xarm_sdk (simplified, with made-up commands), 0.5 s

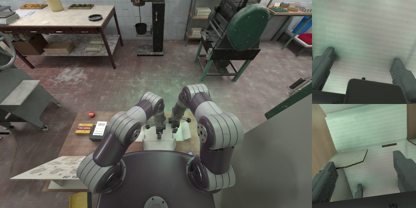R 396 -136 85, 3 0 -100, -100 -1 -3, 90. L 376 -25 15, 0 0 -100, -100 0 0, 94. Base. Head 0 54. Camera 12 1 911, 58 0 -81, 0 -100 0
right.set_servo_cartesian([396.0, -135.8, 84.5, -178.3, -0.2, -89.6])
right.set_gripper_position(814)
left.set_servo_cartesian([375.7, -24.6, 14.8, -180.0, 0.0, -89.7])
left.set_gripper_position(850)
base.move(0.0, 0.0, 0.0)
head.move(0.0, 54.4)

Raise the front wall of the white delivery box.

right.set_servo_cartesian([380.9, -136.4, 77.1, -179.6, -0.3, -89.7])
right.set_gripper_position(810)
left.set_servo_cartesian([376.1, -24.6, 8.8, -179.6, -0.2, -89.6])
base.move(0.1, -0.1, 0.0)
head.move(-0.1, 54.3)
